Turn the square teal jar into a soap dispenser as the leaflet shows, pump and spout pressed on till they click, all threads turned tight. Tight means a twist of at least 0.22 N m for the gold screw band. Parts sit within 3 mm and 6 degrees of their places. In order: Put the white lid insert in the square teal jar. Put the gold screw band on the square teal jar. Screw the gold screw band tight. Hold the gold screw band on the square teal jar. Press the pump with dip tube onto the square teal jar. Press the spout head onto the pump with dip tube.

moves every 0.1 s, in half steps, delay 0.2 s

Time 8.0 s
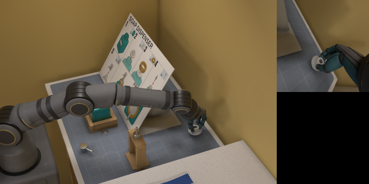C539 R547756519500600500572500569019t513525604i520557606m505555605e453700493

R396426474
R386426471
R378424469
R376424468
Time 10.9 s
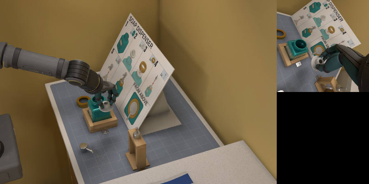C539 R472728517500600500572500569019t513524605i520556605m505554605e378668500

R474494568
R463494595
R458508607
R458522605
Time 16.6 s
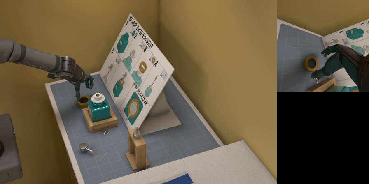C539 R446755565500600500541500591068t513499605i520579606m506579605e379668507

R500508500
hold
hold
hold
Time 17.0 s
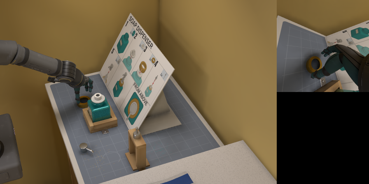C539 R445758565500600500541500591068t513499605i520579606m506579605e380668507

hold
R500514498
R498530498500500502500t500501500i500498500m500497500
R498540498t500507500i500492500m500492500
R498538498t500511500i500489500m500489500
R500528498i500495500m500495500
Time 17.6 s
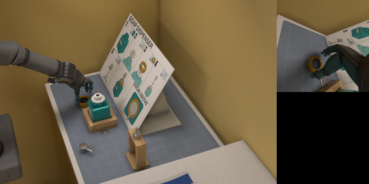C539 R445760565500600500541500591066t513500605i520578606m506578605e382669507

Rt500503500i500496500m500495500
Ri499499500m500498500
Rt501508500i499495500m500495500
Rt501514499i499493500m500493499
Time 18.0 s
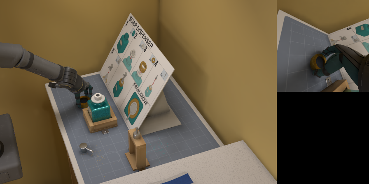C539 R445764565500600500540500591053t513506605i521571606m505571605e384670507

Rt501515499
Rt501515498i499492499m500492498
hold
R500498500
R500482498t500515499
R502460498500498500500
R507424491500490500500
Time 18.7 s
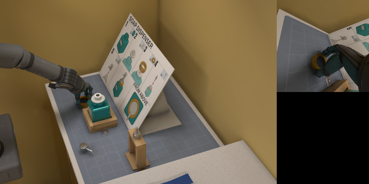C539 R445764565500600500541500591051t513507604i520570605m505570605e384670507

R514394483500480500500
R525374466500460500500
R535368451500442500500
R546372434500424500500
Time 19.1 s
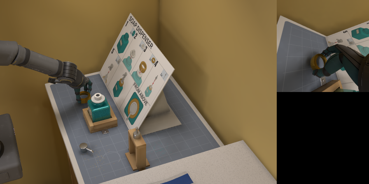C539 R446753564500600500535500594051t513507604i520570605m505570605e378668506

R556382419500410500500
R561396409500400502500
R563416405500396502500
R561456411500402502500
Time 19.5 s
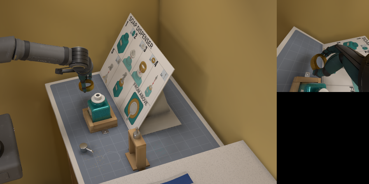C539 R452734555501600500497500600051t512507604i520570605m505570605e386670504

R551496422500414502500
R537528447500440500500
R521540470
R509532487
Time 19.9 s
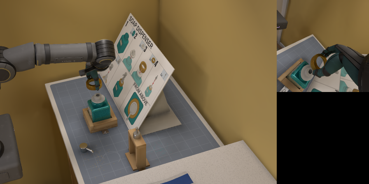C539 R461727542500600500450500586051t512507604i520570605m505570605e403680501

hold
R500508498498498500500
hold
hold
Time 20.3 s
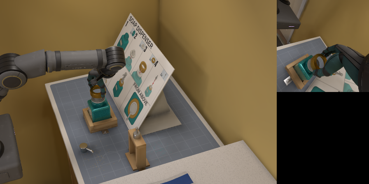C539 R463731539500600501441500581051t512507604i520570605m505570605e405682501

hold
hold
R500510500
R498520500502500502500
R498528500
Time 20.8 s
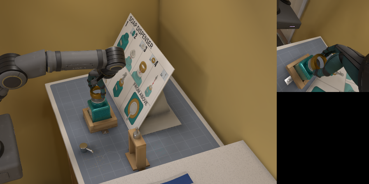C539 R463732539500600500441500581051t512507604i520570605m505570605e405682501

R498530500
R498528500
R500524500
R500518498
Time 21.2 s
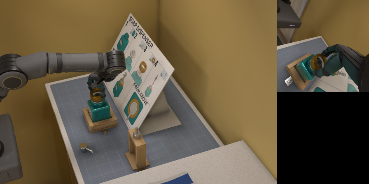C539 R462736540499600500441499581051t512507604i520570605m505570605e405683501

R500514498500504500500
R500508498500524500500
R500504500500552500500
R502502500500588500500
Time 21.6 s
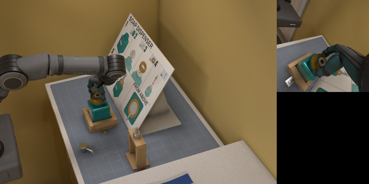C539 R462739539499600500442499581051t512507604i520570605m505570605e405682501

R502502500500618500500
R502502500500638500500
R502502500500646500500
R502502498500650500500
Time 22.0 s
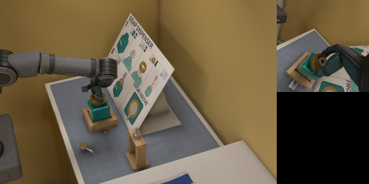C539 R462739540500600500482500598051t512506604i520569605m506569605e393674500

R502502498500648500500
R500502496500640500500
R500502496500626498500
R500502496500616498500
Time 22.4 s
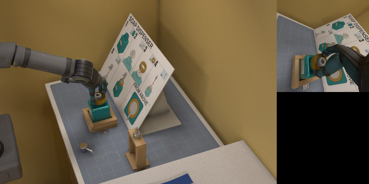C539 R463739540499600499557501582051t511507604i520569605m506569605e376667504

R502502498500608498500
R502502500500604498500
R502502502498604498500
R502502500498614498500
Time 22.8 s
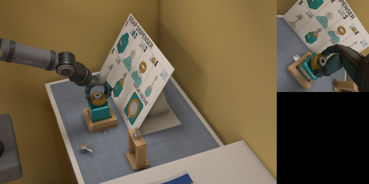C539 R462739539498600500594502534051t512507605i520570605m506570605e369666506

R504500500496626498500
R504500498496638498500t504514499i500492500m499491499
R504500498496646496500
R504500498496650498500
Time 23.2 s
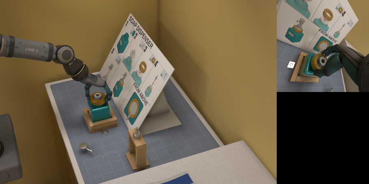C539 R462739539497600502597503475051t511508604i520571605m506571605e373667508

R504500498494648497500t502511500i499494500m500493500e616550543
R502500500494632499500t500504500i500498500m500498500
R500500500496610502500t499500500i500501500m500501500
R500500500496574502500t500499500i500502500m500502500
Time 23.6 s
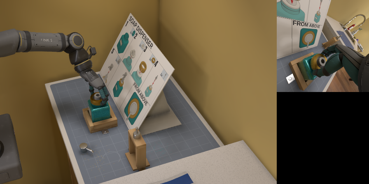C539 R463739539500600502553502415051t512507605i520570605m505570605e389673513

Ri500503500m500502500
Rt501498500i500503500m500502500
Rt500496500i500505500m500504500
Rt501497500
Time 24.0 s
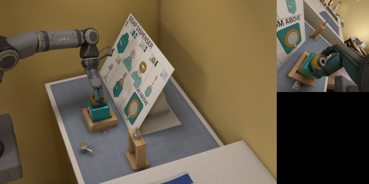C539 R463740539500600500516501401055t512505605i521572605m505573605e396677517

hold
R500500500500496500500
R500500498500476500500
R502500498502448500500
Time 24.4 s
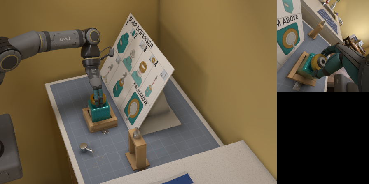C539 R463740539499600500515500401062t513502605i521577605m505576605e396677517

R502500498502412500500
R502500498502382500500
R500498500500364500500
R498498500500354498500
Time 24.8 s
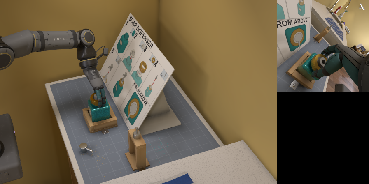C539 R463740539499600501549501413062t513502605i521577605m505576605e389672513

R498498500500354498500
R498500500500356498500
R500498500500368498500
R502498498502382496500
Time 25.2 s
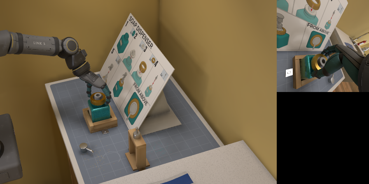C539 R462740540498600500596502471062t513502605i520577605m505576605e373667507

R504496498502392496500
R506496497502396496500
R506494499502396496500
R506494499504392496500
